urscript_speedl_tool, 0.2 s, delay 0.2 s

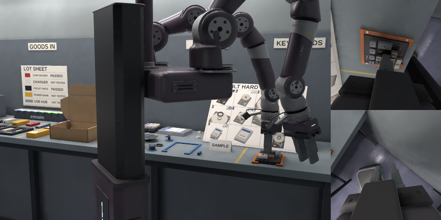R 421 296 997, 31 95 5, 43 -9 -90, 28. L 388 357 1291, -1 100 0, -38 0 -92, 0. Base. Camera 1245, 0 15 99, 100 0 0

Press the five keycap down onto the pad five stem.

speedl(in_tool([-0.002, 0.000, -0.001, 0.00, 0.00, 0.00]), a=5) # right
rq_move(179) # right
speedl(in_tool([0.001, 0.001, 0.014, 0.00, 0.00, 0.00]), a=5) # left
rq_move(255) # left
set_base([0.000, 0.000, 0.00])
